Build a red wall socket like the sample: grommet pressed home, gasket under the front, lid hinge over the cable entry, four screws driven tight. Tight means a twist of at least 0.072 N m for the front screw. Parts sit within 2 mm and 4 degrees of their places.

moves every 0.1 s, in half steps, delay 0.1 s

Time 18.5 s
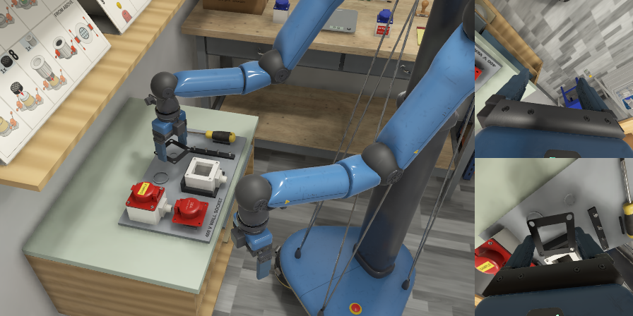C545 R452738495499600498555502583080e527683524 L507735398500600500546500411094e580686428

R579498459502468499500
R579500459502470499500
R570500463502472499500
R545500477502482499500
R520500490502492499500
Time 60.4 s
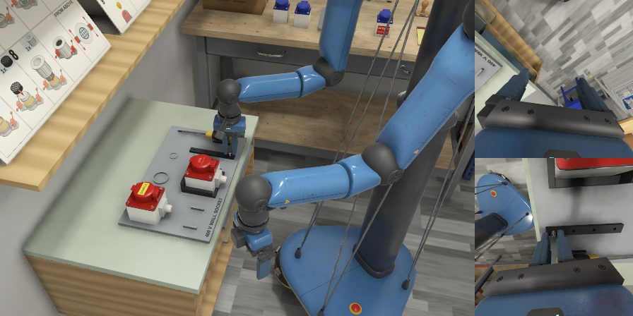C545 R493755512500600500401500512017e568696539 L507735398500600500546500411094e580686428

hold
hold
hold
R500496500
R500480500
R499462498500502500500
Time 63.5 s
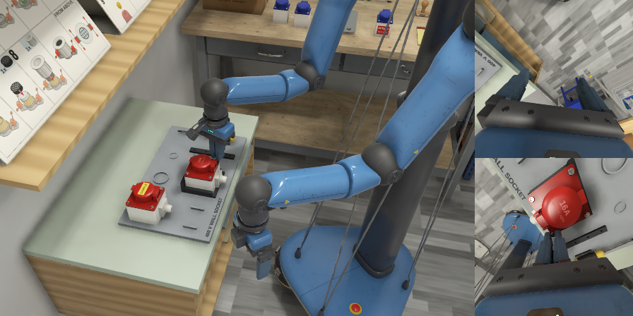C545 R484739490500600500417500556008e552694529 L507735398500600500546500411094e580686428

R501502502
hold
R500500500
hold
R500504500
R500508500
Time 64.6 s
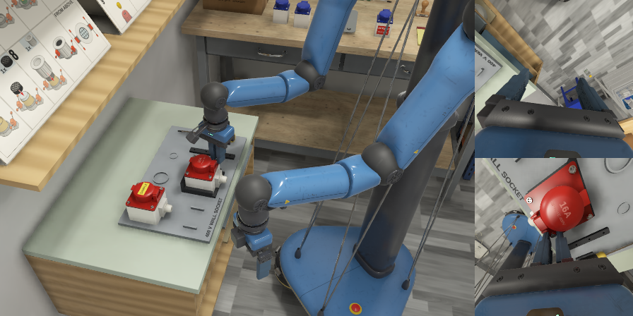C545 R484742490500600500417500556018e553694530 L507735398500600500546500411094e580686428

R501496502
R501482502
R500472503500498500528
R497480512500484500500
R495494526500472500500
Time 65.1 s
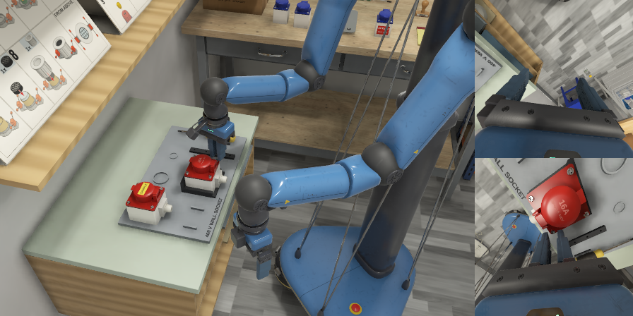C545 R484738491500600500416500554017e552694529 L507735398500600500546500411094e580686428

R494500532499466498500
R495500534499464498500
R493500535497464500500
R492500533497466500500
R493498530500466500500
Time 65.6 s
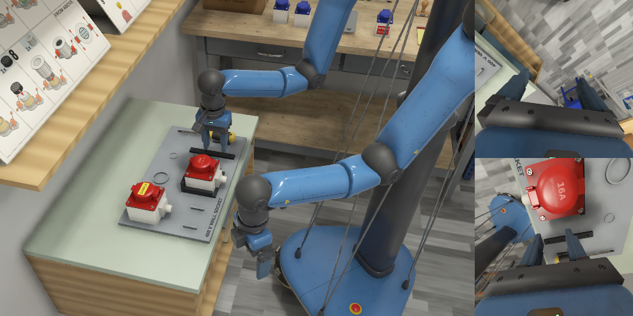C545 R482738500501600498403501524045e553694532 L507735398500600500546500411094e580686428

R494500529500464500500
R494502529500464500500
R494502529499466498500
R494504529499466498500
R494506529498464501500
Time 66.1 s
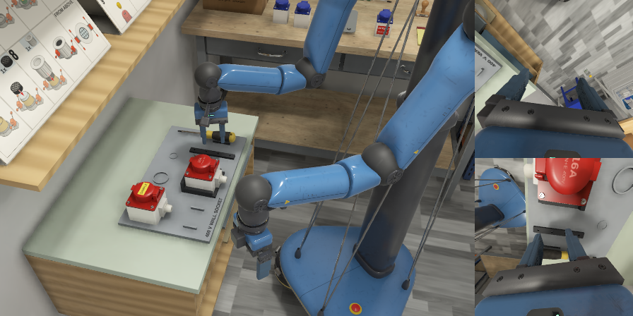C545 R480738508503600498401502490045e553694534 L507735398500600500546500411094e580686428

R494506529498464501500
R494506529499466498500
R496508528499466498500
R496508528500464500500
R495508526500464500500
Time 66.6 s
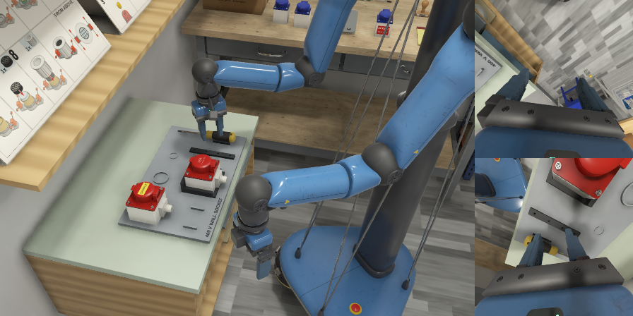C545 R479740516504600497410502457045e553695536 L507735398500600500546500411094e580686428

R495508526499466498500
R495508526497466500500
R495508526498464501500
R495508526500464500500
R495508526499466498500
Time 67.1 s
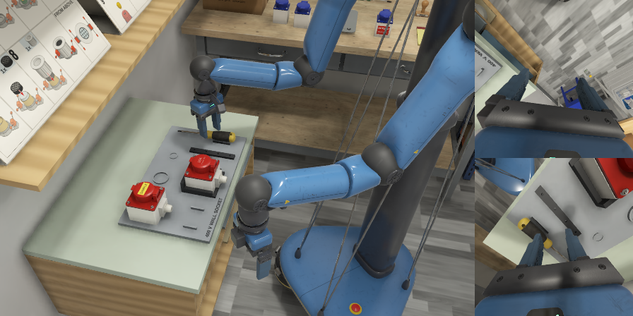C545 R477743523505600497430501429045e553695537 L507735398500600500546500411094e580686428

R495508526499466498500
R495508526498464501500
R495508526498464501500
R496508528500466500500
R496508525500468500500
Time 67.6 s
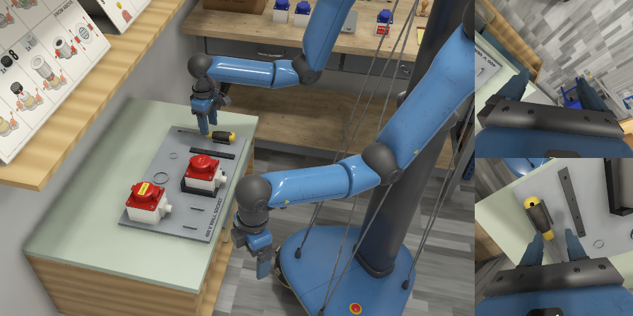C545 R475745531506600498458500409045e551694538 L507735398500600500546500411094e580686428

R497506522499470498500
R498504514499480498500
R498502507500492500500
hold
hold
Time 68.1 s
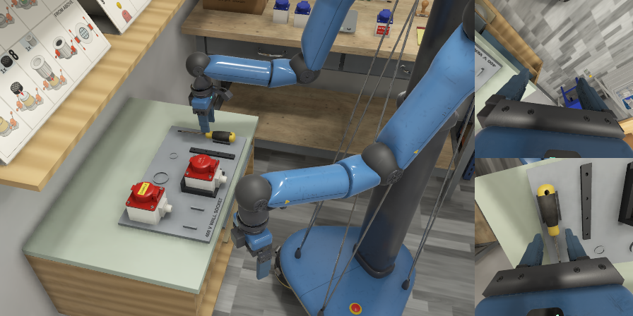C545 R474747535507600498475500403045e550694539 L507735398500600500546500411094e580686428

hold
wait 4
R503530500
R506558501
R506552501500502500500
R503532500
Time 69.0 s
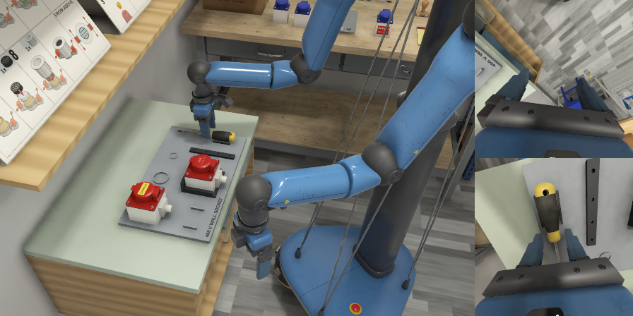C545 R475755535507600498475500403045e551694539 L507735398500600500546500411094e580686428

R500516500
R500506500
hold
hold
R500500500500500500460
R500500500500500500460
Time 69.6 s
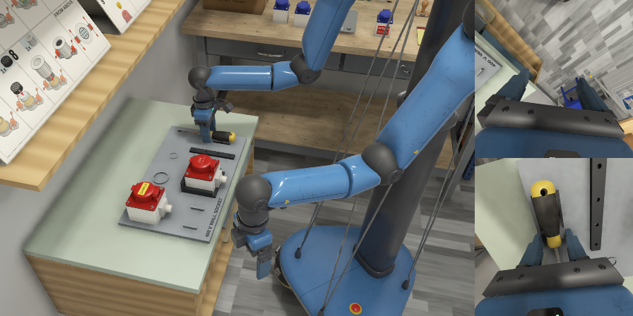C545 R475758535507600498474500403045e551694539 L507735398500600500546500411094e580686428

R500498500500500500460
R500498500500500500463
hold
hold
R501496502
R503476500
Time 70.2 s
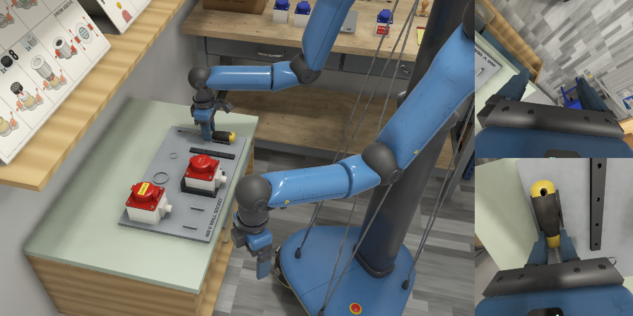C545 R475758535507600498474500403027e551694539 L507735398500600500546500411094e580686428

R502458499500502500500
R504462492498514497500
R508474484495528494500 L499498506503500500460
R507482480494534492500 L491488534508506501460
R509484481493534490500 L483478565512512503460
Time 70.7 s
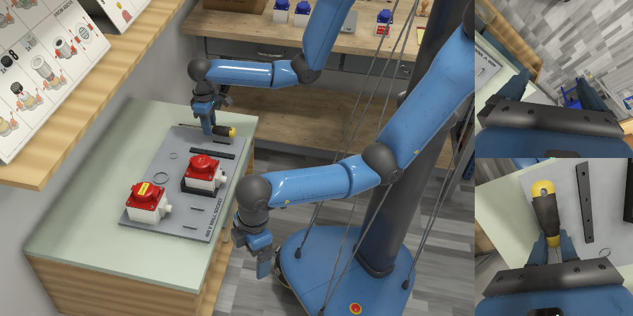C545 R476750533509600496463499407027e551694539 L507735399500600501546501411094e580686428

R509484481493534490500 L478474578515512504500
R509484481494534492500 L481474581517512503500
R509484481492534493500 L481472581517514503464
R510484483492534493500 L481472579517514503500
R510484483494534492500 L480472577517512503500
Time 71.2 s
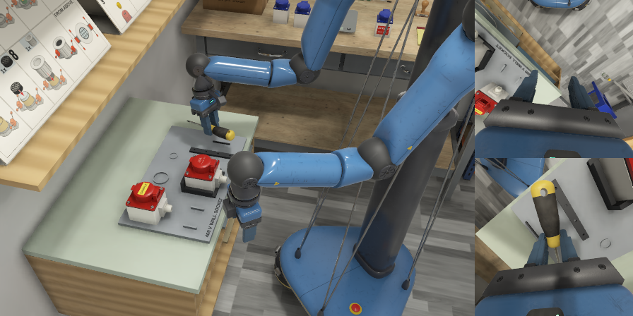C545 R478746528514598485435498424027e550694539 L501728419498599514535514407054e578685432

R509484481494534492500 L481472579517512503500
R507486482491532492500 L481472579518514504500
R507486482490532493500 L481472579518514504500
R507484482485530493500 L481474579517512503500
R507484482478526494500 L481476579517512503500
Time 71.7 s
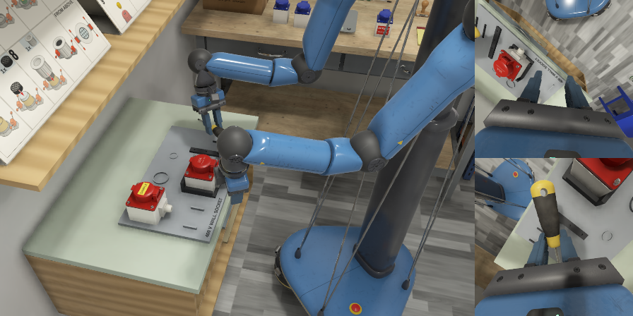C545 R481742523515595474414499449027e552694540 L496720441498595530522530407047e574683436

R507484482476526495500 L481478579517512503500
R507484482476526495500 L481480579517514503500
R507486482476524495500 L481482579518514504500
R507486482476526495500 L481484579518512504500
R507486482475526496500 L483488577517512503500
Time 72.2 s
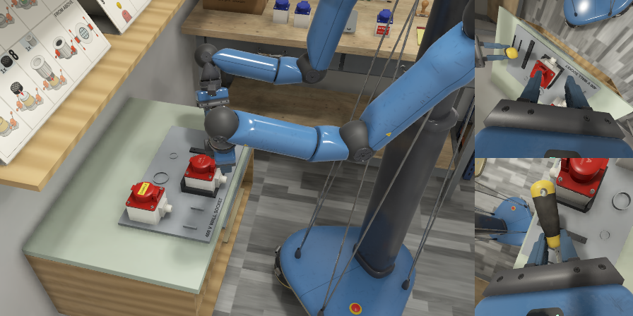C545 R482738518510586451404496473027e556695541 L490714463500589545509545411047e568680441

R505486484475526496500 L481488579517512503500
R504484485476526495500 L481488579517514503500
R505484486476524495500 L481488576516514505500
R505486486476524495500 L482490573516512505500
R503488488479522495500 L486492565514510502500
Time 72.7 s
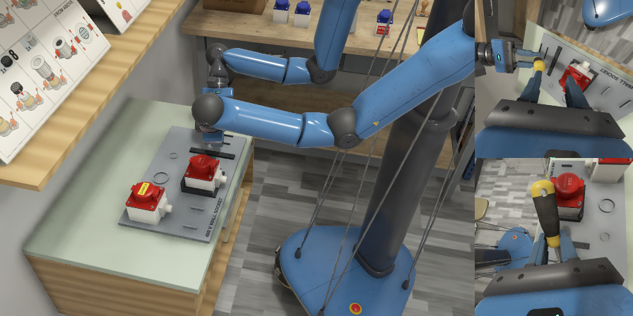C545 R484734513499572431400497499027e564696541 L485711485505581558497559419047e561674447

R504492492486514498500 L491492542508506501500
R502496496494506499500 L496496518504502502500
hold
L500500500
hold
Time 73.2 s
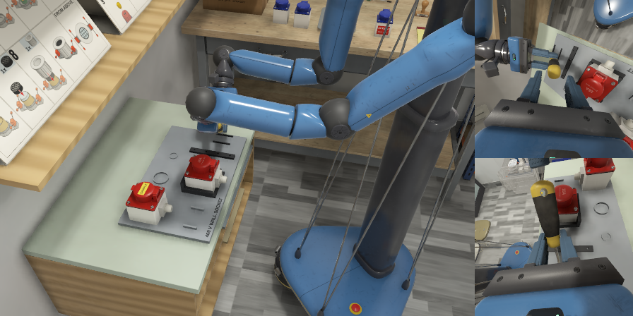C545 R484733511492564424401500511027e568696541 L482710495507577564492564424047e558671450

hold
hold
L504526522502500499500
L508554544504500499500
L508562551
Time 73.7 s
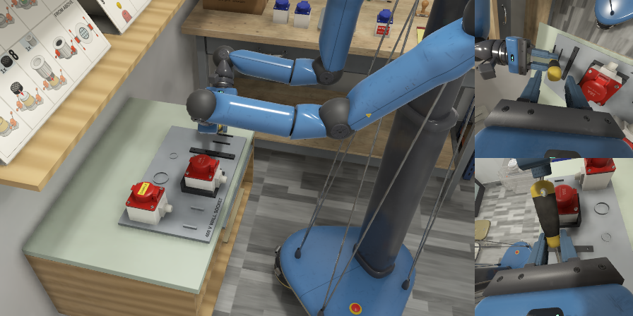C545 R484733511492565424401500511027e568696541 L483714499507576565492565424047e558671451

R500498500 L505558551
L504544539
L505530526
L503516515
L501504504
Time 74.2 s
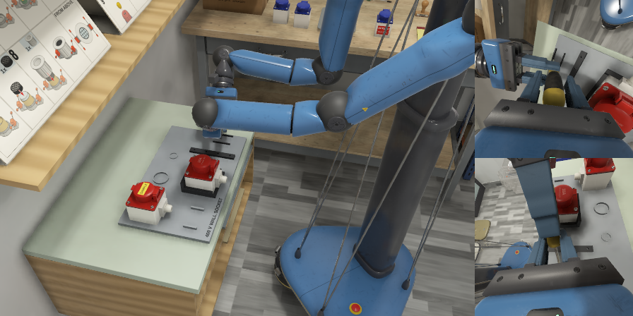C545 R484732511492565424401500511027e568696541 L484727510507575565492566425047e558670456

L500500500
L500500500500500500460
L500500500500500500460
L500498500500500500460
L500498500
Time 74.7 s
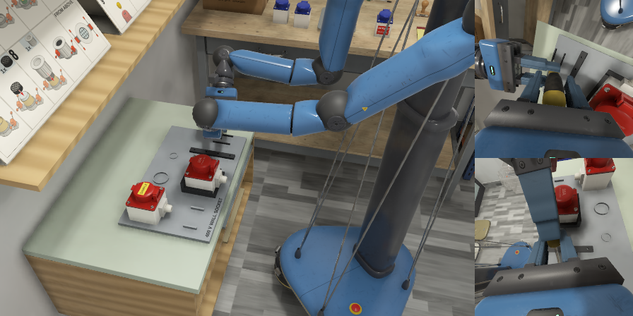C545 R484732511492565424401500511027e568696541 L484727510507575565492566425045e558670456

L500498500500500500461
hold
R503500500499498498500
hold
hold
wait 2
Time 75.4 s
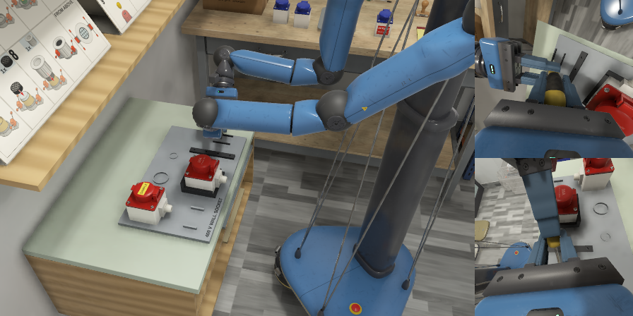C545 R484732511491564424401499511027e568696541 L484727510507576565493566425030e557670457

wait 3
L500496500
hold
R502500499
R502500499
R502500499499498498521
hold
L500498500
L500498500501502502500
hold
R500498500500500500500
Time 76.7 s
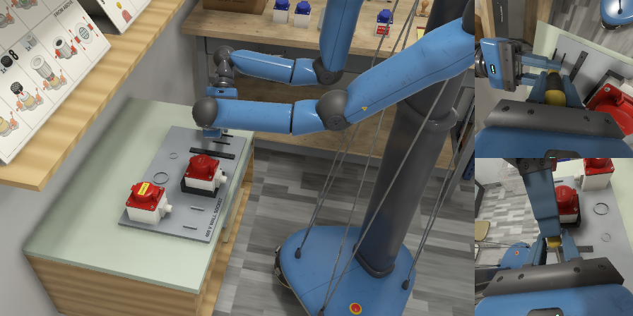C545 R484733511491564424401500511039e568696541 L484727510507576565492565425030e557670457

R501496504
R504482522
R505464541
R504460546
R504464542 L500496497497500500500
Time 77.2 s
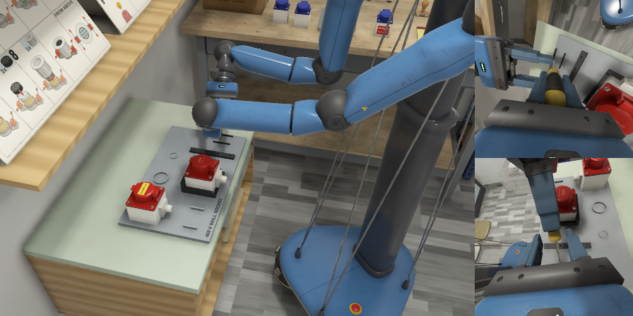C545 R485728516491564424401500511048e567696541 L484727510507575565492566425030e557670457

R502478523 L500480483487496499500
L499464468476490501500
R502500499 L502458462470488500500
L502456462469488498500
L500454463469488498500
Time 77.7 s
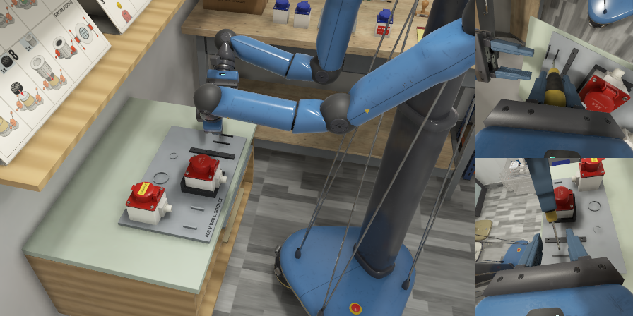C545 R485724522491564424401500511048e566696542 L484720504504585553497553415030e560673457

L500454463469490498500
L500456463470490497500
L500456463469488498500
R500498500 L501464467469488498500
L498476474470488500500
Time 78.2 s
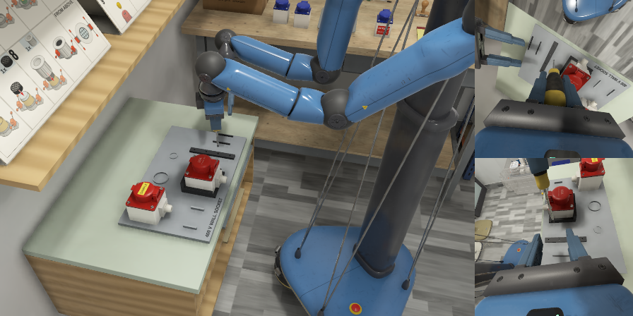C545 R486724522492564424401500511048e566696542 L484708493500597526508525404030e559671459

L496488481470488500500
L496496488472482499500
L498500494482452496500
L499500498493418498500
L500500500500404500500
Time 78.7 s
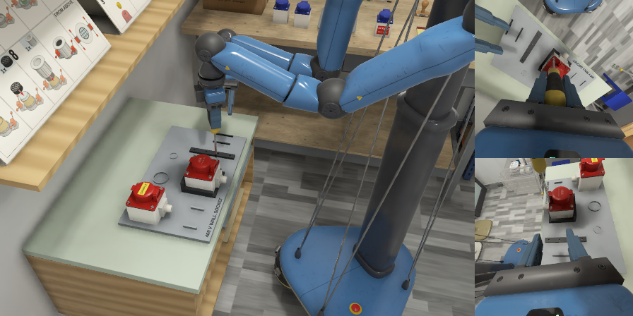C545 R486724522491564424401500511048e566696542 L483705488500600500532500405030e556667465

L502500499501400502500
L502498499500398500500
L501498502500400500500
L501498502500406500500
L500500500500416500500
